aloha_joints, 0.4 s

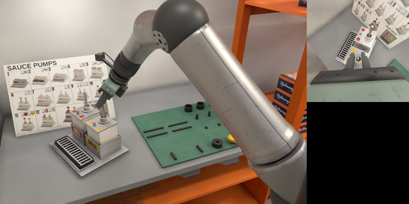R joints -44 39 -41 93 69 46 97, 648 252 1007, 35 44 -82, 79 -62 1, 20. Torso joints 519. Camera -176 382 1458, 81 -32 -48, -37 -93 -1
[-0.772, 0.674, -0.708, 1.625, 1.212, 0.804, 1.694, 0.19, 0.519]

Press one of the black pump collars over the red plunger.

[-0.767, 0.611, -0.757, 1.645, 1.158, 0.881, 1.684, 0.19, 0.519]
